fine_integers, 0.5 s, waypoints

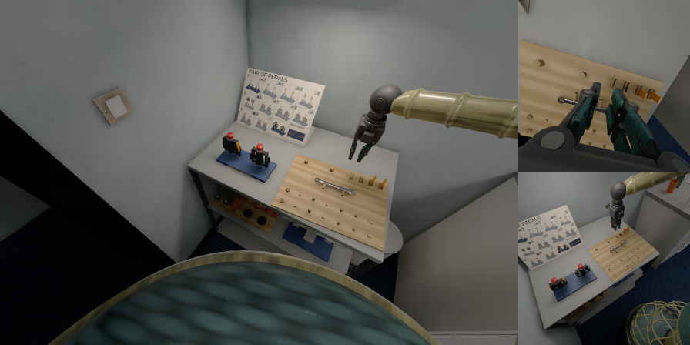R 752 -223 146, -1 0 -100, -21 -98 0, 21. Camera 125 18 682, 62 16 -76, 25 -97 0
75244,-22267,14627,31205,-3297,-126,2101

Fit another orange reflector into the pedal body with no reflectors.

75302,-32490,12012,31143,-3154,-83,2100
